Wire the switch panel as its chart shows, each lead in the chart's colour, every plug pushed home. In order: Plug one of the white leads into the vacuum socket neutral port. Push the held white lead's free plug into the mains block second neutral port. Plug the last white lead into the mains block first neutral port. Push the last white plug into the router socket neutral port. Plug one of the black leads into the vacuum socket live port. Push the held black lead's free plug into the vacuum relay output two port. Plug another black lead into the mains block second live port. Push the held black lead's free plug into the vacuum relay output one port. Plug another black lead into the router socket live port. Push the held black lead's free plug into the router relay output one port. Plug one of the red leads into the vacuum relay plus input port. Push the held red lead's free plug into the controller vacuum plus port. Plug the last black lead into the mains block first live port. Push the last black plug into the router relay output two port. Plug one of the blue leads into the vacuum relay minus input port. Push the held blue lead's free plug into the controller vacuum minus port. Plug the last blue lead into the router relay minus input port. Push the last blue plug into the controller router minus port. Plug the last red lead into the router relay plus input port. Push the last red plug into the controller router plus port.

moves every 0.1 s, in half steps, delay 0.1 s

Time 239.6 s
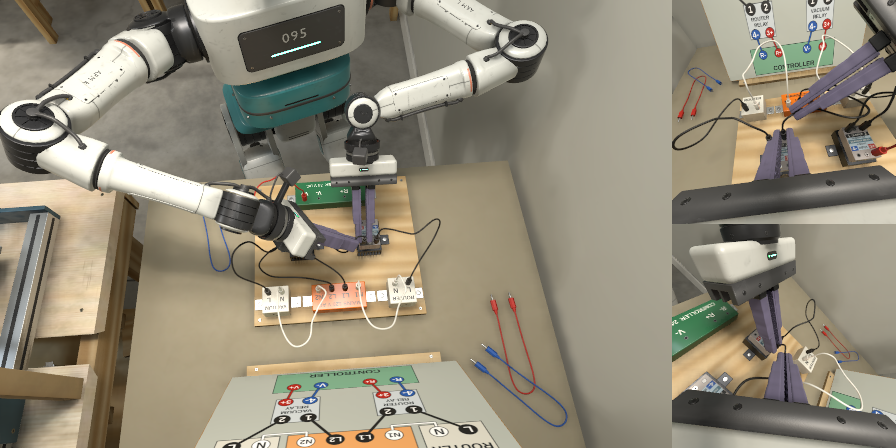C565 R506702331571571505548457424002e391626344 L512711336503574433400498494011e581647402

L500508500506498500500
L501514502506500500500
L500518500507500499500
L502520499508500501500
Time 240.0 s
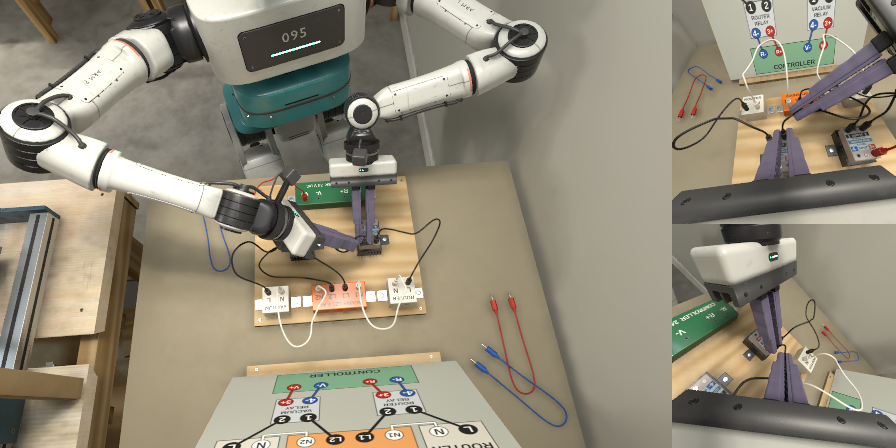C565 R506702331571571505548457424002e391626344 L512711336503575434400498493011e581647402

L500522500508500501500
L502522499510500502500
hold
L503524500
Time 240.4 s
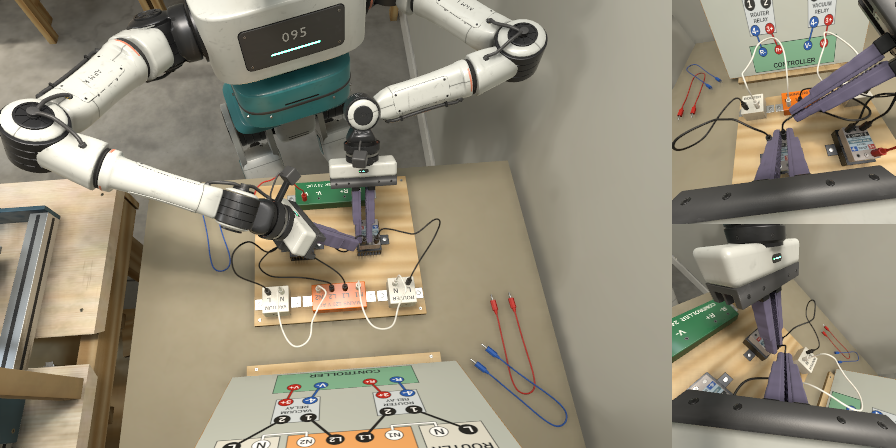C565 R506702331571571505548457424002e391626344 L512711336503577436400498493011e581646402

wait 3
L502522499507500499500
L500524500
L502524499510500499500
L502524499511500501500
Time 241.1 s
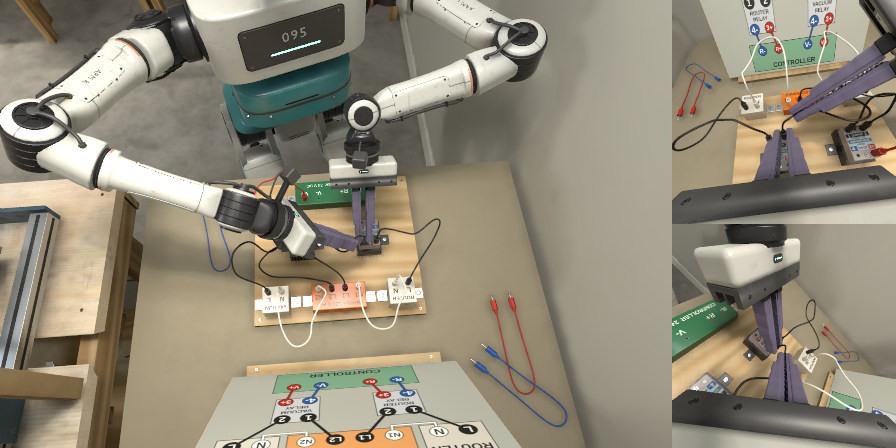C565 R506702331571571505548457424002e391626344 L512711336503577436400499493011e580646402

hold
L502522499510500502500
L502524499
hold
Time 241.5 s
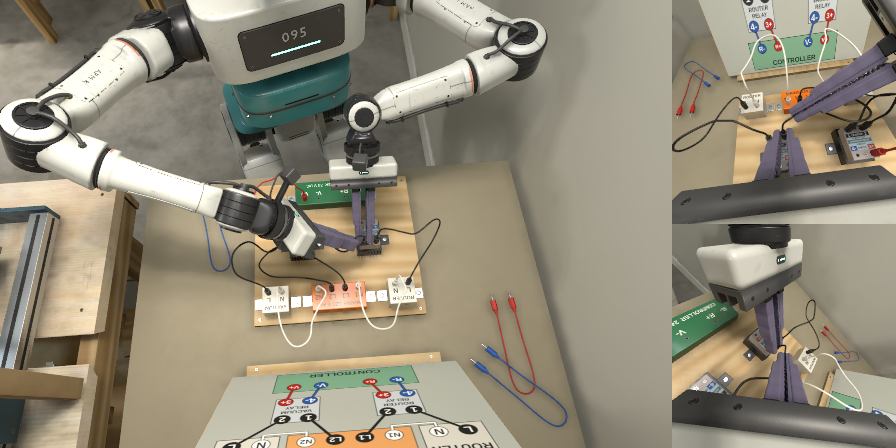C565 R506702331571571505548457424002e391626344 L512711336503580440400498493011e580646402

hold
L502522499
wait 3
L502522496508500501500
L500522497510500499500
L502522496508500501500
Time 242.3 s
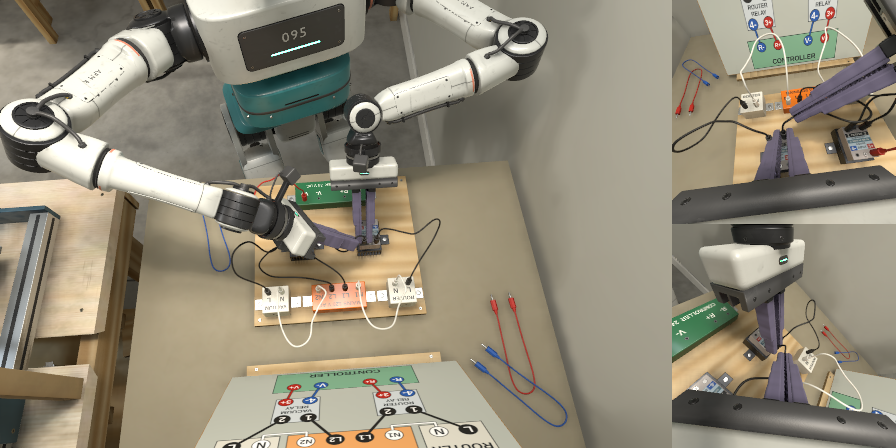C565 R506702331571571505548457424002e391626344 L512711336503581441400498493011e580645401

L502522496508500501500
L502524496508500501500
L502522496508500501500
hold
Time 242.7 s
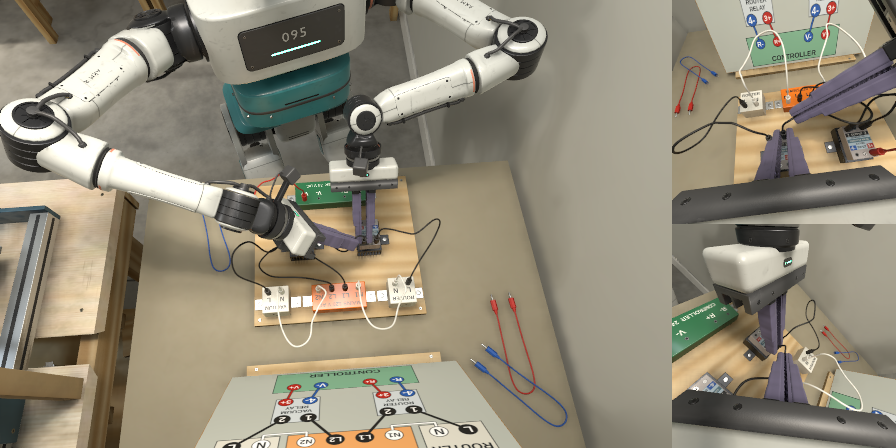C565 R506702331571571505548457424002e391626344 L512711336503582443400499493011e580645401

hold
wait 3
L502522496503500500500
L502522496500500500500
L500522497497500500500
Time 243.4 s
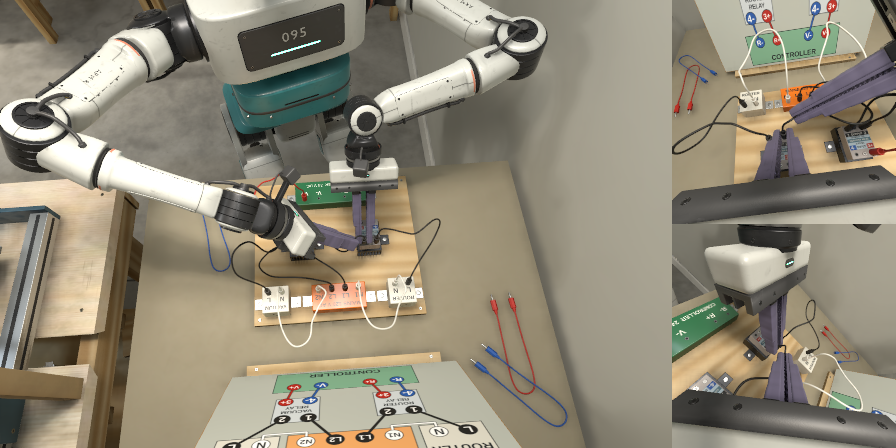C565 R506702331571571505548457424002e391626344 L512711336503583444400499493011e580645401

L502522499496500501500
L502520499496500501500
L502520499496498501500
L502520499497498500500
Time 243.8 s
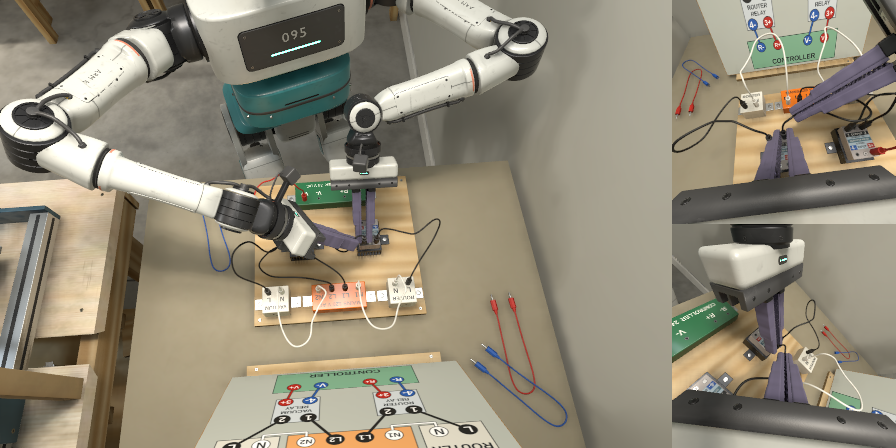C565 R506702331571571505548457424002e391626344 L512711337503579439400498493011e580646402

L502518499497500500500
L500520500496500498500
L500520500494500500500
L501520502496500501500
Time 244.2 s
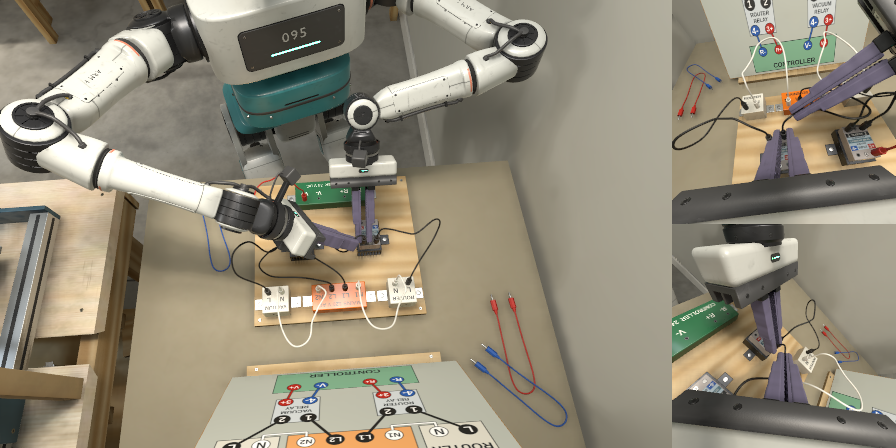C565 R506702331571571505548457424002e391626344 L512711337504576435400499493011e580647402

L501518502496500501500
L500518500
L502518499
L502518499503500500500
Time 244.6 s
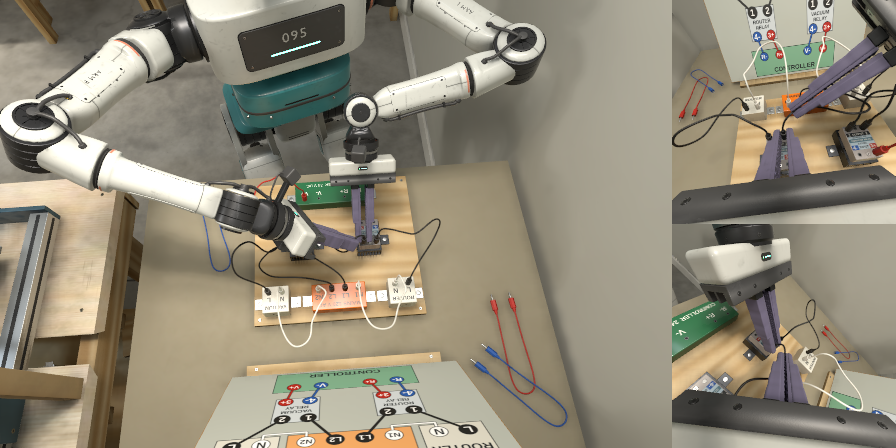C565 R506702331571571505548457424002e391626344 L512711337504572431400498493011e581649402

L502520499
hold
hold
L502520499503500500500
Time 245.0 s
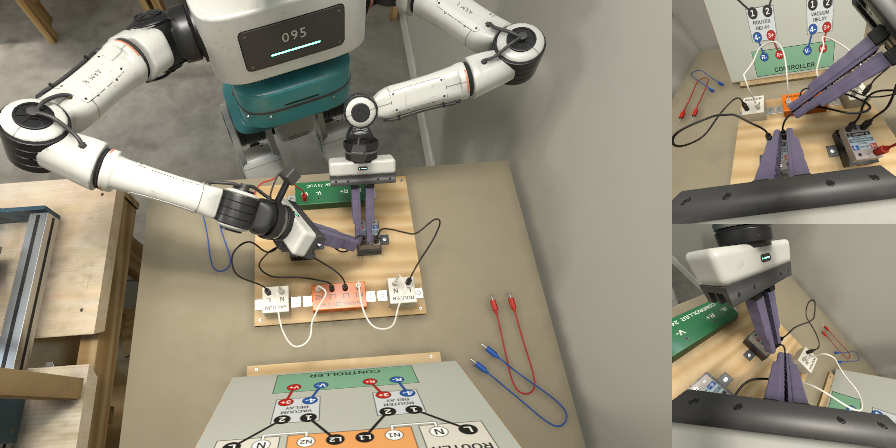C565 R506702331571571505548457424002e391626344 L512712337504572430400498493011e581649402

hold
L500520500500500500500
L501520502498500501500
L500520500500500500500
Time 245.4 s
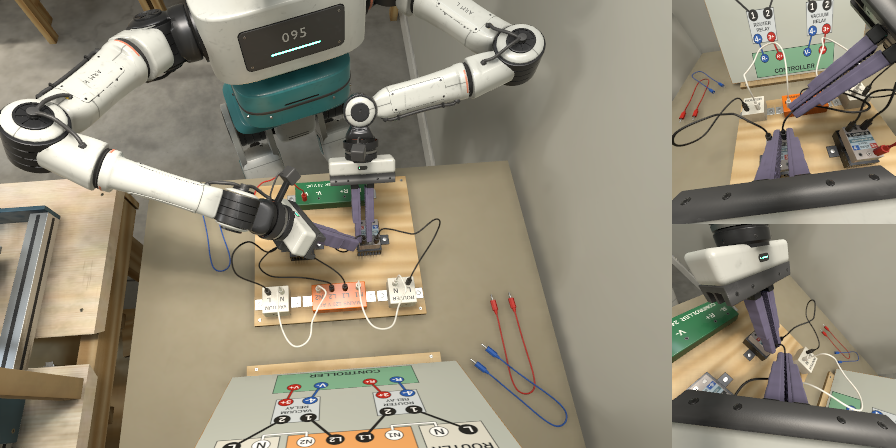C565 R506702331571571505548457424002e391626344 L512712337504570429400499493011e581649402

L500518500500500500500
L500516500499500498500
L500516500500500500500
L500518500
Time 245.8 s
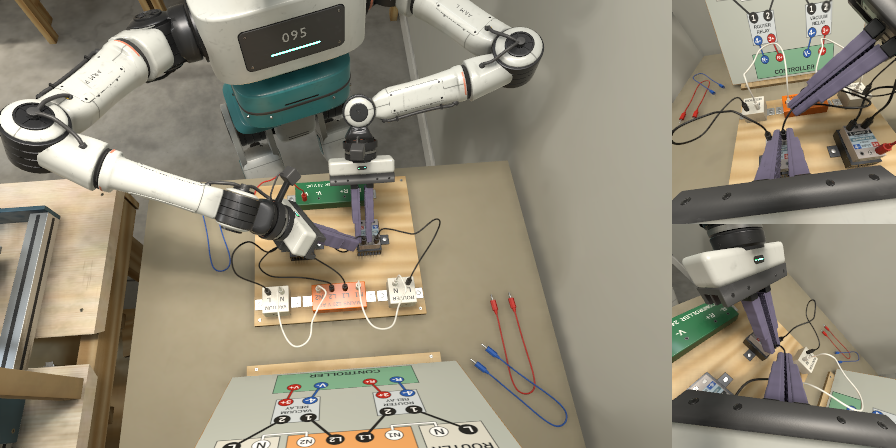C565 R506702331571571505549457424002e391626344 L512713337504568427400499493011e581651402

hold
L500520500
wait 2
R500502497500500500513 L502510499504500502510
L500502500504500502508
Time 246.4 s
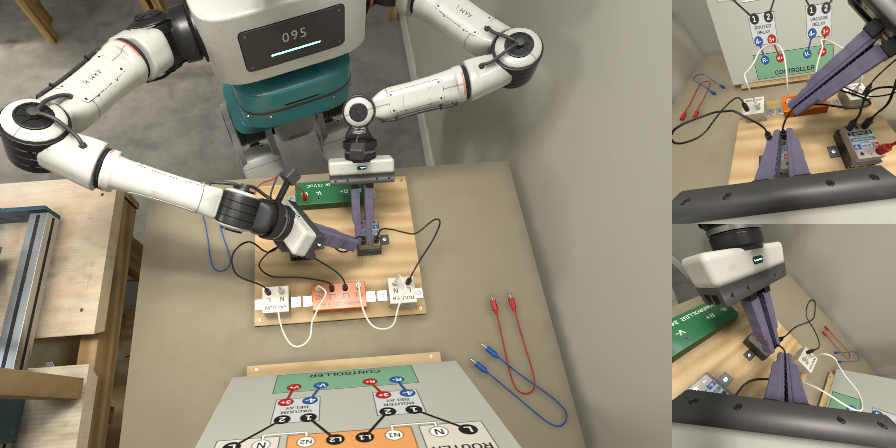C565 R506702331571571505549457424002e391626344 L512713337504568427400499493011e581651402

L500500500
R497496500
R482486500
R462476499e465488517 L501500502503500500500
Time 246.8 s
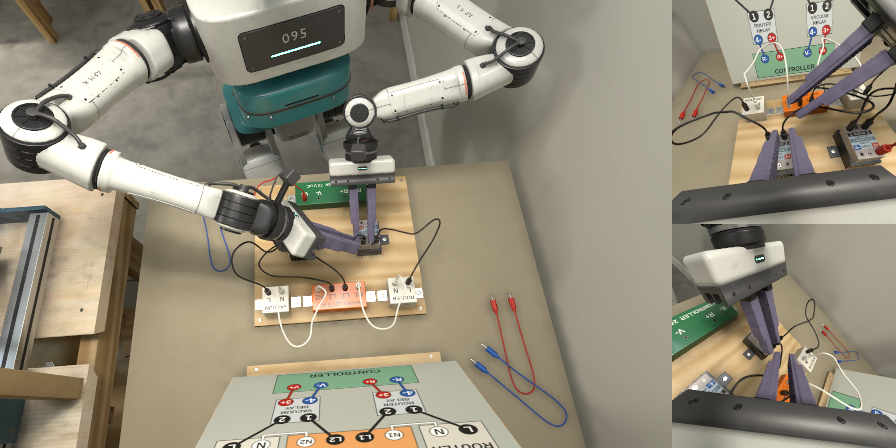C565 R505701330571571505548457424015e389626345 L512713337504569428400498493019e581650402

R438464498497498503500e444480530 L500492506510500499500
R418456500494494505509e433476542 L499482511518500500500
R405454503488484513500 L499470517524500500500
R396458508480476523500 L500460524527500501500
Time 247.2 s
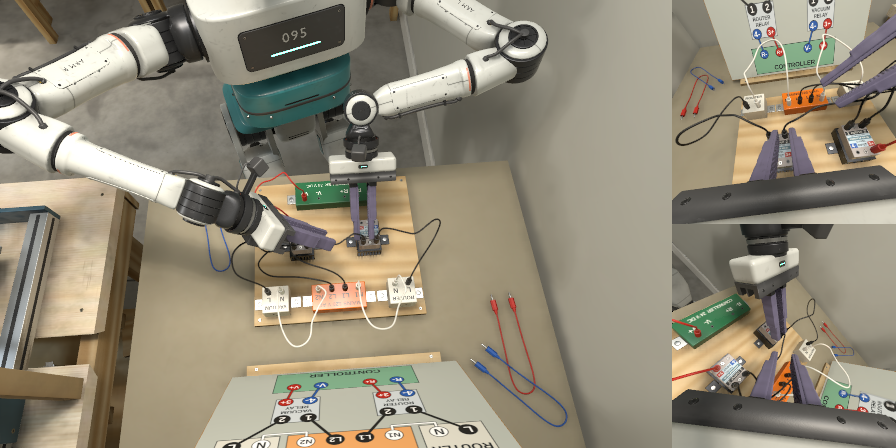C565 R488692330567574505554455429024e375621353 L512709339504577437400499493019e581645402

R393464511474468528500 L498446528524500500500
R393470514471460533500 L496434530517500501500
R391474515472456538500 L498420534508500501500
R391478515475454538500 L497410537
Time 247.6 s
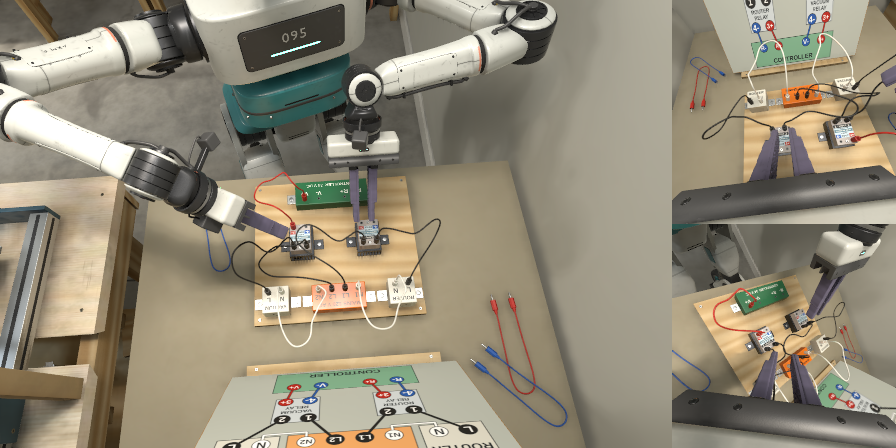C565 R468685332551586503577456453024e367619361 L512697345503584447400499493019e581637403

R391488515477452538500 L499410535502500499500
R390504513482450537500e479508518 L498420531
R396534511486452536500e479520513 L500438524
R404562512488456535500e481524509 L500458516
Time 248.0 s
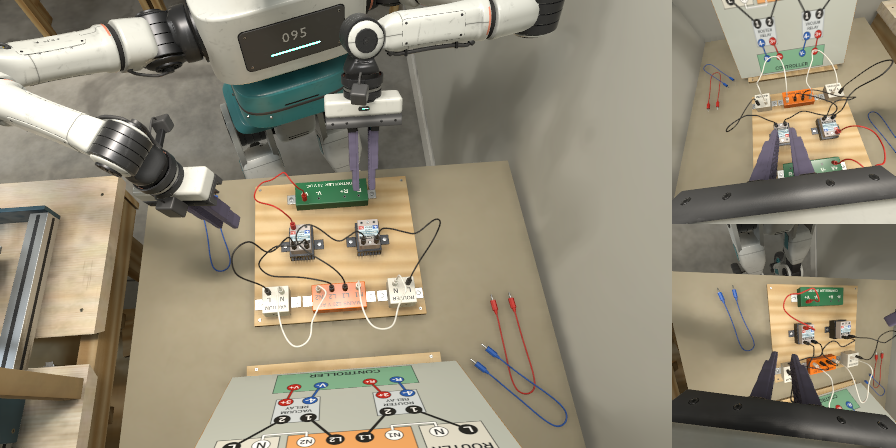C565 R442686335523597502597477495024e359621368 L511677353503585447400500493019e581625408

R421584510491464529500e486528502 L499478508
R438596508496470522500e489532496
R451598505497476518500
R460590506497482515500
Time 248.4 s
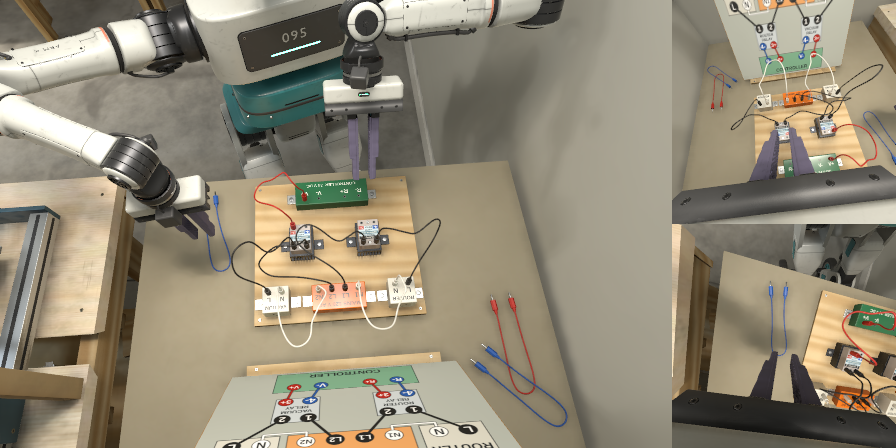C565 R429703337508600501598492517024e356626368 L511674354503585447400500493019e581623409

R471568506499486511500
R481546503500490506500
R490524501500496503500
hold
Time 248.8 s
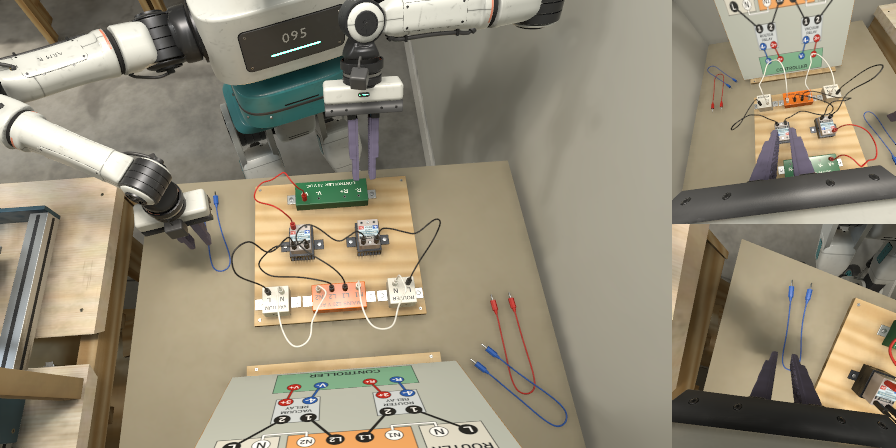C565 R423716338501600501597499526024e356630367 L511674354504585447400500493019e581623409

hold
hold
R499518508498502501493
R497536518498506501500
R496544522500506500500
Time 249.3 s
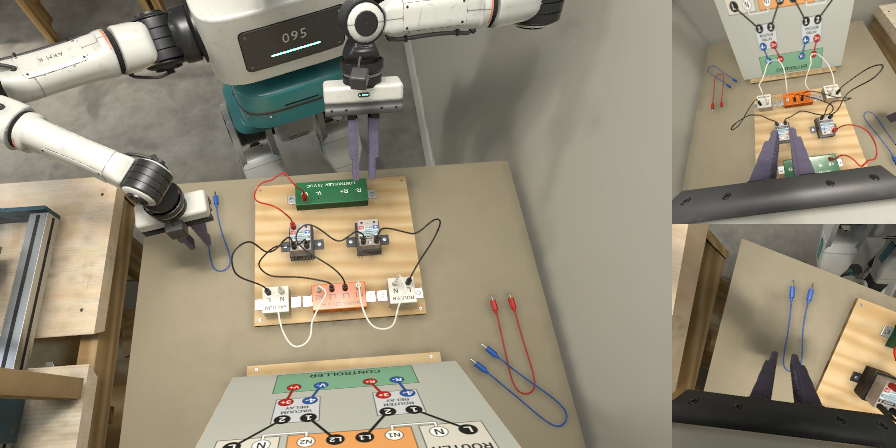C565 R423718339500600500597500525024e356630367 L511674354504585447400500493019e581623409

R494544521500506500500
R496540514
R500534506
R500524500
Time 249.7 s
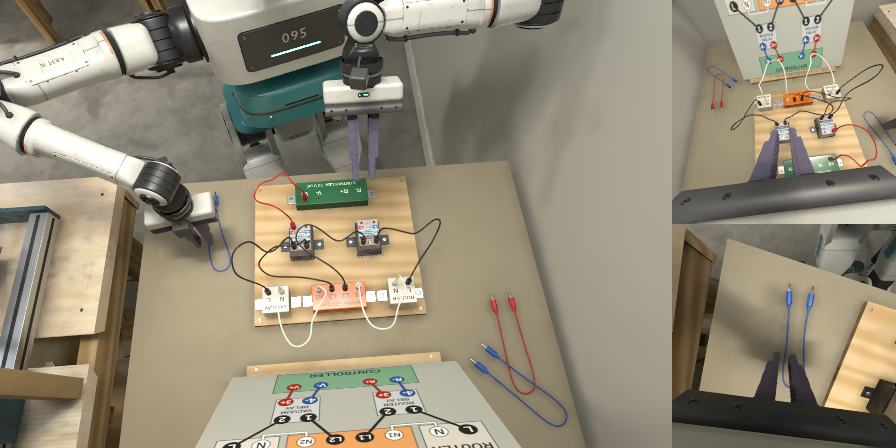C565 R422727343499600500598501521017e356632366 L511674354503585447400500493019e581623409

R500518500
R500512500e506494495
R500510500e505490496
Re502494499
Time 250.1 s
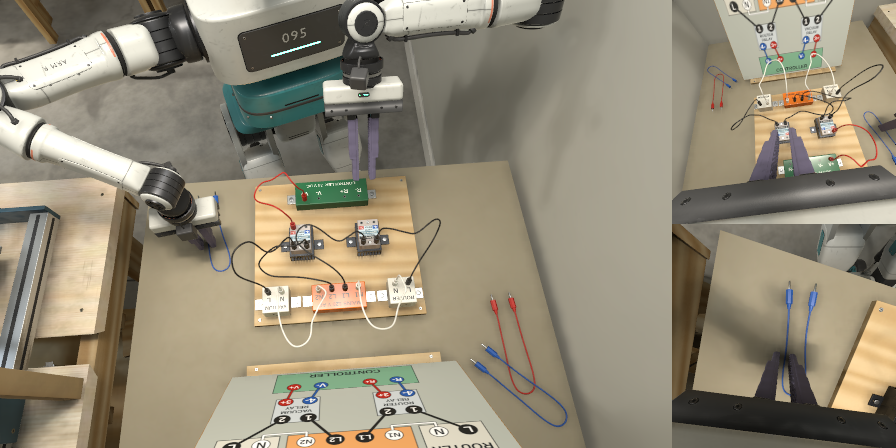C565 R422731343499600500598501521017e357632364 L511674354504585447400500493019e581623409

hold
R500500500500500500483
hold
hold
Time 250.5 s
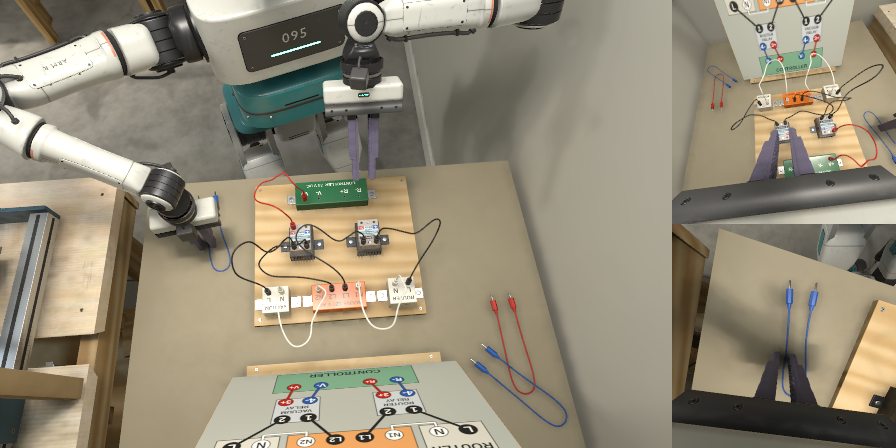C565 R422732343500600500598500521017e358632364 L511674354503585447400500493019e581623409

hold
hold
hold
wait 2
R500492500 L481502506
